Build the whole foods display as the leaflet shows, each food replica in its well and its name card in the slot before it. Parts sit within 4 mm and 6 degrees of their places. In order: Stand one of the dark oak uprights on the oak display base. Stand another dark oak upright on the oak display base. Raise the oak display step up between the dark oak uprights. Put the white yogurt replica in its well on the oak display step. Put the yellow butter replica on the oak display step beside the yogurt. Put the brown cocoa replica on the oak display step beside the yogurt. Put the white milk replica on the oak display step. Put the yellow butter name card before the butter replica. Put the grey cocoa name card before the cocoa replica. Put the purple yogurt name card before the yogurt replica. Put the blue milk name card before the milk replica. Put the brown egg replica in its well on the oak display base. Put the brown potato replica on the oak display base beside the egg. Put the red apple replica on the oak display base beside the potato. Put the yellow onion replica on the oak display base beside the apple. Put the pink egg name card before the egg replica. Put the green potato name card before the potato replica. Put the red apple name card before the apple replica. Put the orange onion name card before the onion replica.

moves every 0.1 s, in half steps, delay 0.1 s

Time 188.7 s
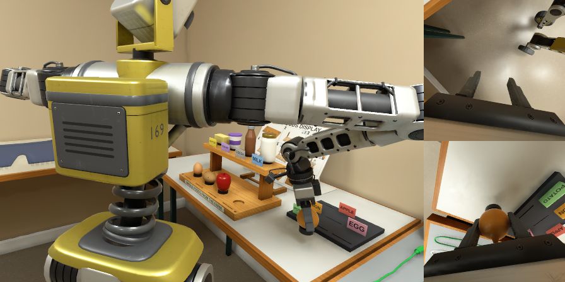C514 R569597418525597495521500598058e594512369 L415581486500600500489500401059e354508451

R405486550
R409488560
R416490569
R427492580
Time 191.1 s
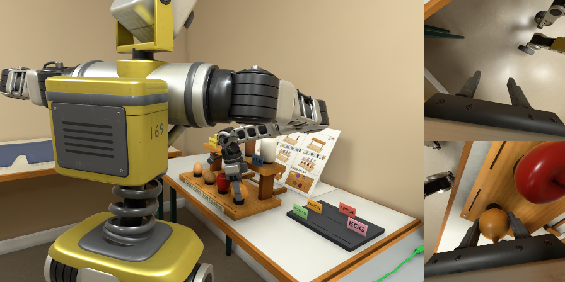C514 R528602467524597493521502598058e568523428 L415581486500600500489500401059e354508451

R500506500
hold
hold
R500502500498500499517
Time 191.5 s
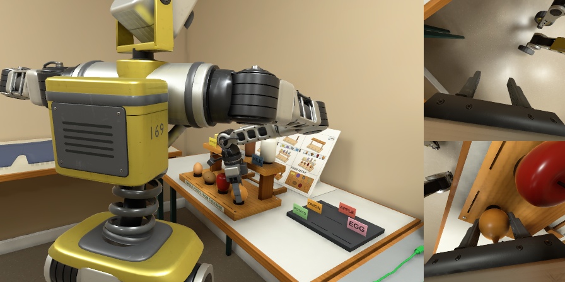C514 R528603467524597493521502598058e568524428 L415581486500600500489500401059e354508451

hold
hold
hold
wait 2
R493476502
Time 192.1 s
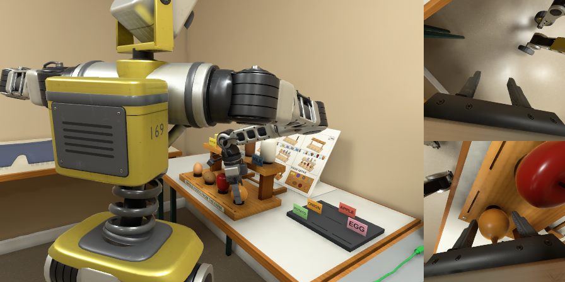C514 R528604467524597492521503598075e567524429 L415581486500600500489500401059e354508451

R488452504
R485438505
R483434500
R478424485501504503500
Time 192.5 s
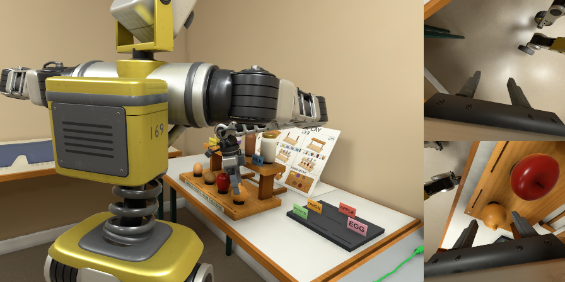C514 R526594467524597492521502598075e567520430 L415581486500600500489500401059e354508451

R476414467502508507500
R494420449504512512500
R520436435504516517500
R554458430506518519500e579478404
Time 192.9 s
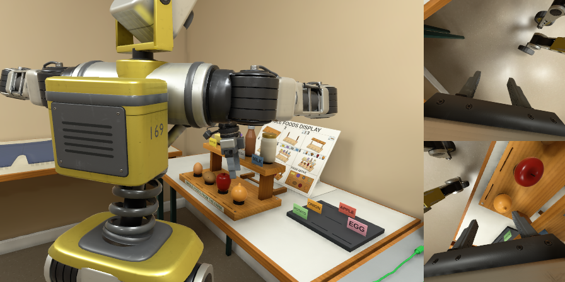C514 R523577459517598494527501596075e572513426 L415581486500600500489500401059e354508451

R578476435505520521500e582484377
R590490442508520520500
R593496445508520520500
R594498448508518518500
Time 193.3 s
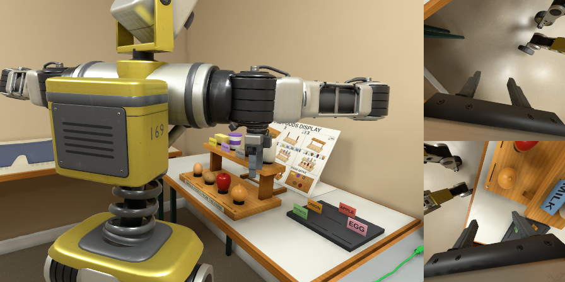C514 R539572446502600498540501592075e589510402 L415581486500600500489500401059e354508451

R595500450510520519500
R595500452511520517500
R597500451511520517500
R597500451511520517500
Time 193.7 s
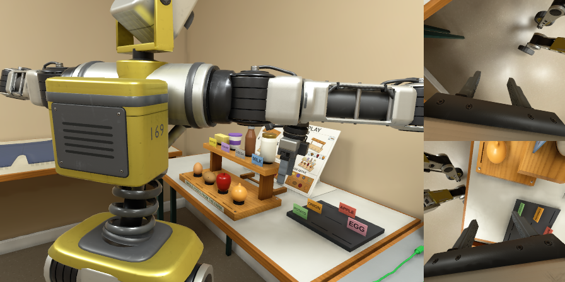C514 R559572436489599506553501585075e594510370 L415581486500600500489500401059e354508451

R599500454511520517500
R599500454513518516500
R599498454514518514500e472496426
R599500454514520514500e476500440
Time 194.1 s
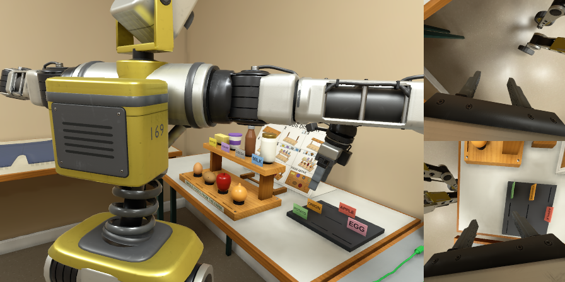C514 R580572426478596517564501577075e589508347 L415581486500600500489500401059e354508451

R598502455514520514500e480502456
R599508458516518515500e486502474
R601516465516518515500e495504490
R598532479517520513500e507510511 Le500500500
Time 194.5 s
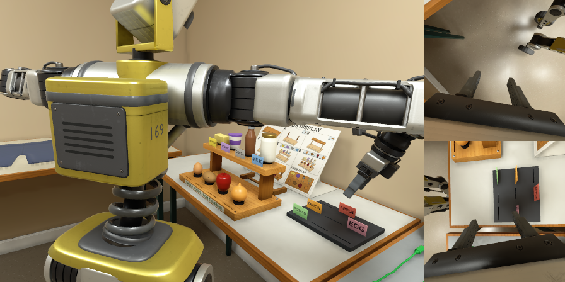C514 R601573416471590531574501567075e585508337 L415581486500600500489500401059e354508451

R587550496515520510500
R561572521514516509500
R536586541512514509500
R514588544507510503500
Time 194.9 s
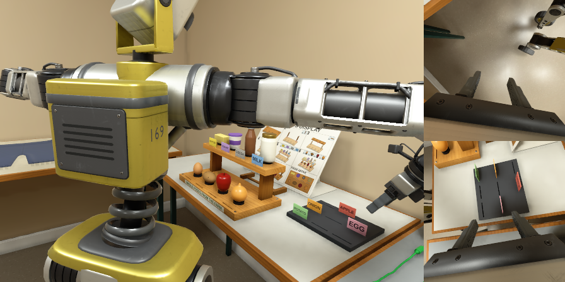C514 R617585418468583545582501557075e588510343 L415581486500600500489500401059e354508451

R502576535
R497546518
R499518508500500500500
hold
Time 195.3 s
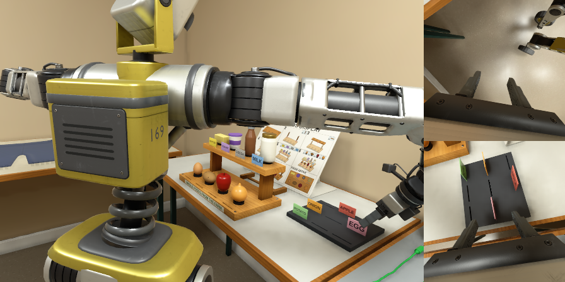C514 R618598424469582548584500554075e592512356 L415581486500600500489500401059e354508451

hold
R492514510500500500460
R484528520502500501460
R483536523500500500460
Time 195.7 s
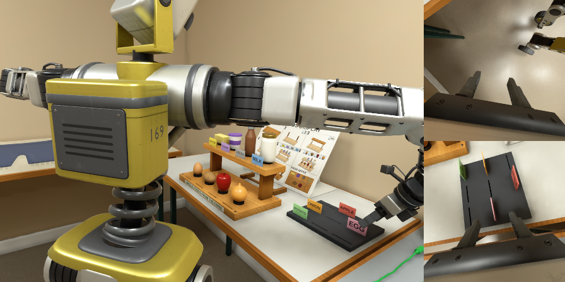C514 R617600425469582548584500554048e592512357 L415581486500600500489500401059e354508451

R488532521500500500487
R491520512
hold
hold
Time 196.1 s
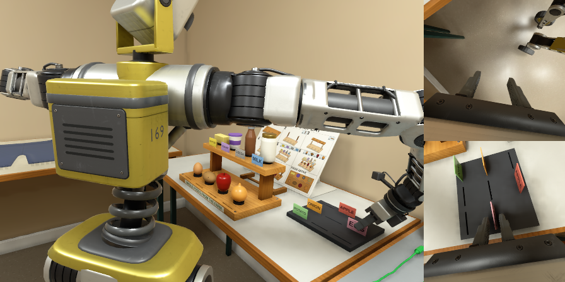C514 R615605429469582548584500554022e593514363 L415581486500600500489500401059e354508451

hold
R502500501500500500478
hold
hold
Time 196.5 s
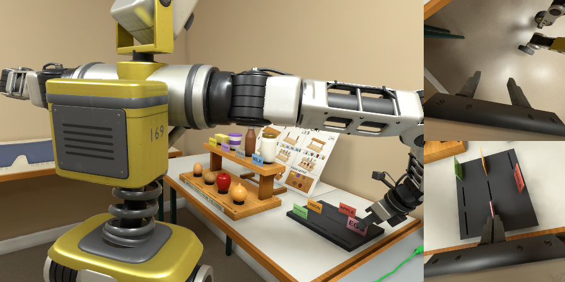C514 R615605429469582548584500554001e593514363 L415581486500600500489500401059e354508451

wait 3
R500476500
R496450500
R473440505
R447448510
